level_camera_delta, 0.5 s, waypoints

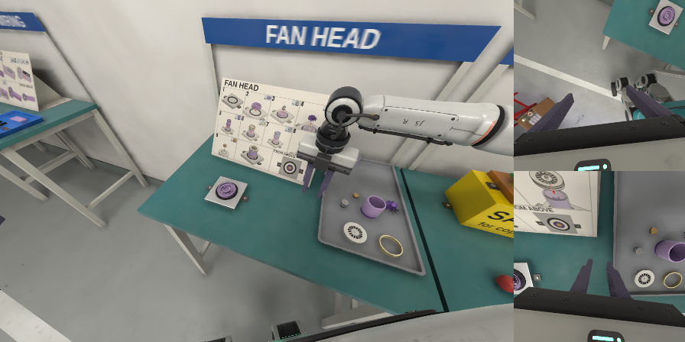R 168 406 325, 0 100 0, 87 0 -50, 34. L -391 186 87, 0 100 0, 99 0 17, 128. Base. Head -10 45. Camera 1271, 0 71 71, 100 0 0

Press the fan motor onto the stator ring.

R603508486500500500500 L500500500500500500500 B500500500 E501500
